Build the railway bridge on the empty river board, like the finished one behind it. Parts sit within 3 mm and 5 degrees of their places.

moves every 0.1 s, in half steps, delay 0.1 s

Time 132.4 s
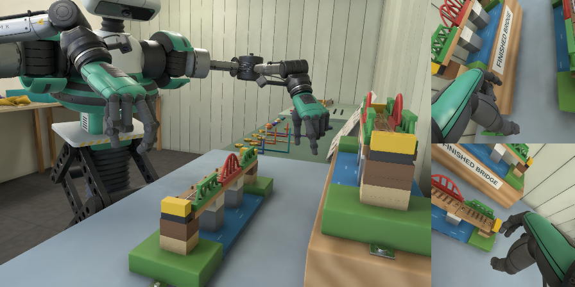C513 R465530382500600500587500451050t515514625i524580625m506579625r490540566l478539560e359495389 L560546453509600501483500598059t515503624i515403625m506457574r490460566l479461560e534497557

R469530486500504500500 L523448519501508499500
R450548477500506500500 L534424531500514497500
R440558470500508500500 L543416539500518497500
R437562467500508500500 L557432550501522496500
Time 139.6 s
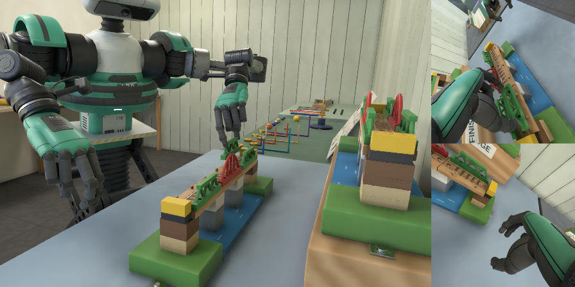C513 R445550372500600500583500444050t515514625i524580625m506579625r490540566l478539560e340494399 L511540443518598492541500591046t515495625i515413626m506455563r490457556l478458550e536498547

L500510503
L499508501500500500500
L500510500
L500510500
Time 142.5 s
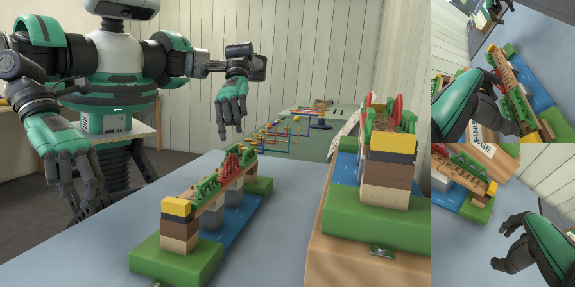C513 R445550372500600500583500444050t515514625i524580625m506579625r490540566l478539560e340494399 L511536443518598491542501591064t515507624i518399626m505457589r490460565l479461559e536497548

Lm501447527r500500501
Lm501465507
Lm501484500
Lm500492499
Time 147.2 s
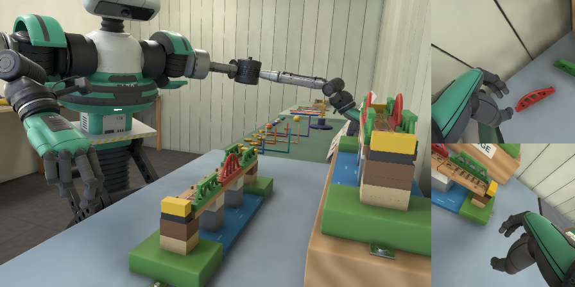C513 R445550372500600500583500444050t515514625i524580625m506579625r490540566l478539560e340495399 L619559497500600500411500546026t515473624i524433625m506433625r490460566l479461559e532500560

hold
L499522499
L499544499497500500500t500497500i500503500m501503500e501506496
L499560499t500498500i500501500m500501500e503510491
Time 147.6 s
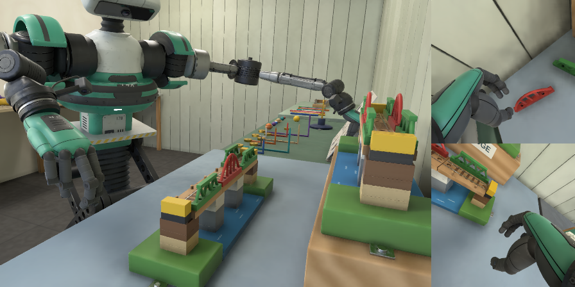C513 R445550372500600500583500444050t515514625i524580625m506579625r490540566l478539560e340495399 L619562496500600500411500546025t515473624i524433625m506433625r490460566l479461559e532501560

L500560500t500493498i500503499m500503499r500500498l500500499
L499554501t499500500i500501500m500501500r501500500l500500501
L499544501t500497499i500502499m500502499r500500499l501500500
L500524500t500502501i500500501m500501500r500500501l500500501
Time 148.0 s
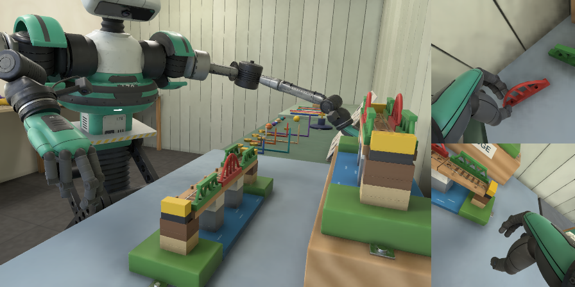C513 R445550372500600500583500444050t515514625i524580625m506579625r490540566l478539560e340495399 L619574497500600499411500545019t515469624i524435625m506436625r490460565l479461559e533503558

L500510500t500498501i500503501m500504501
Lt500498501
Lt500496500i500506500m500505500
Lt500495500i500507500m500506500
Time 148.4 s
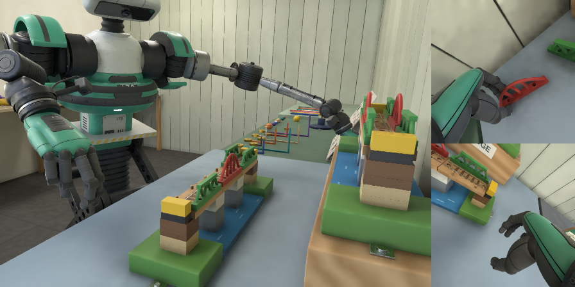C513 R445550372500600500583500444050t515514625i524580625m506579625r490540566l478539560e340495399 L619576497500600499411500545014t515468625i524438626m506439626r490460566l478461560e533505557

Lt500495500i500507500m500506500
Lt500499499i500502499m500501499
Lt500493498i499503498m500502498r500500499l501500499
Lt501488496i499505498m500504497r500500497l501500497
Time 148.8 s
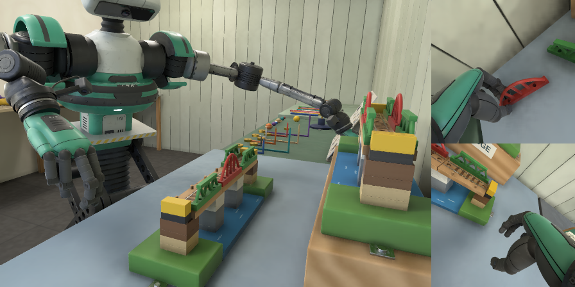C513 R445550372500600500583500444050t515514625i524580625m506579625r490540566l478539560e340495399 L619576496500600499411500545010t515467625i524443626m506442626r490460566l478461560e533505557

L500496500t502485495i499506498m500506497
L499480499r500500497l501500497
L494458497i498508497m499507497r500500497
L480438489t501487496r500500497l500500498
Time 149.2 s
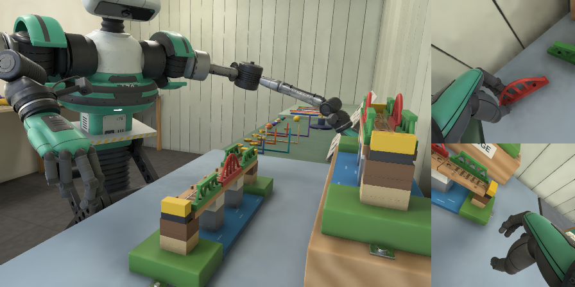C513 R445550372500600500583500444050t515514625i524580625m506579625r490540566l478539560e340495399 L618574496500600499411500545008t515465624i524442626m507442625r490460562l479461556e533504558

L466424478r500500497l500500498
L453418468
L446414464r500499497l500499498
L441414463
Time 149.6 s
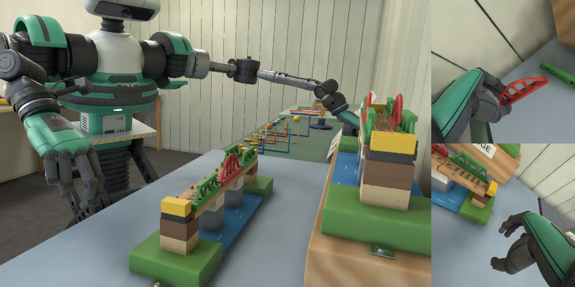C513 R445550372500600500583500444050t515514625i524580625m506579625r490540566l478539560e340495399 L610558491500600499411501546008t515465624i523443626m506443625r490460559l479460554e531500563

L439416463
L433420457501498501500r500499499l500499498
L428428453
L420446448e504486493
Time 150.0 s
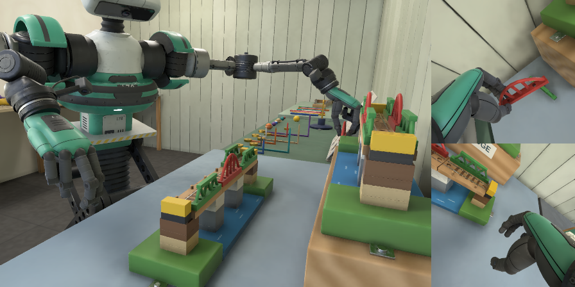C513 R445550372500600500583500444050t515514625i524580625m506579625r490540566l478539560e340495399 L597541483501600500411501545008t515465624i523443626m506443625r490459557l478459552e530496566

L413460443499500501500r499499499e505488489
L410476441e510494479
L407488441
L406496439501498501500
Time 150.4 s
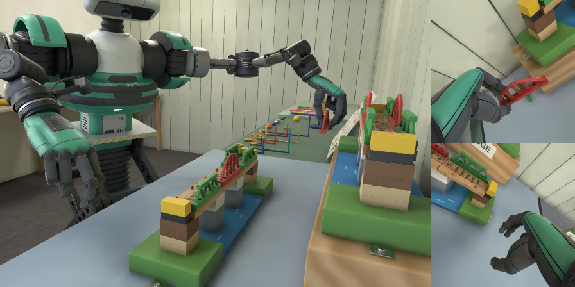C513 R445550372500600500583500444050t515514625i524580625m506579625r490540566l478539560e340495399 L578533471501600499410501544008t515465624i523443626m506443625r490458556l478459551e531494564

L406498439
L406498439
L406496439
L406496439e514498436
